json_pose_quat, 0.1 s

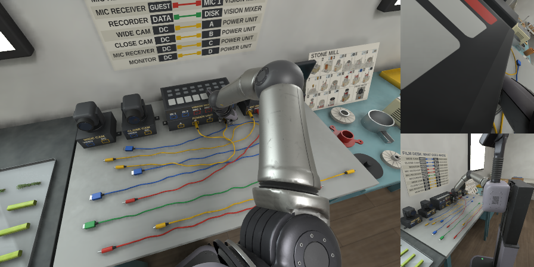R 495 -450 13, 25 13 -96, -32 -92 -21, 0, tips 13 30 89, 15 49 92, 5 38 52, -8 36 47. Base. Head -35 52. Camera 105 -46 631, 51 -35 -79, -57 -82 0
{"arm": {"position": [0.495, -0.450, 0.013], "rotation": [0.085, -0.974, 0.175, -0.113], "gripper": 0.000, "thumb": [0.013, 0.030, 0.089], "index": [0.015, 0.049, 0.092], "middle": [0.005, 0.038, 0.052], "ring": [-0.008, 0.036, 0.047]}, "base": [0.000, 0.000, 0.000], "head": [-0.610, 0.907]}

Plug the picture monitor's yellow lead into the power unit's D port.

{"arm": {"position": [0.506, -0.446, 0.014], "rotation": [0.087, -0.975, 0.169, -0.115], "thumb": [0.017, 0.051, 0.075], "index": [0.020, 0.026, 0.074], "ring": [-0.008, 0.036, 0.046]}, "head": [-0.608, 0.908]}
